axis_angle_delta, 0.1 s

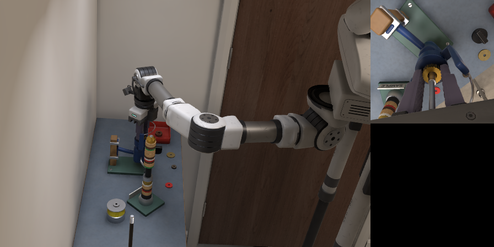R 786 -127 148, 0 0 -100, -37 -93 0, 25. Camera 544 1287 1189, 6 -82 -56, -98 -14 10

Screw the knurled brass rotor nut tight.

position: 0.0 0.0 0.0; rotation: 0.00 0.00 -1.00 15.5; gripper: 3.5
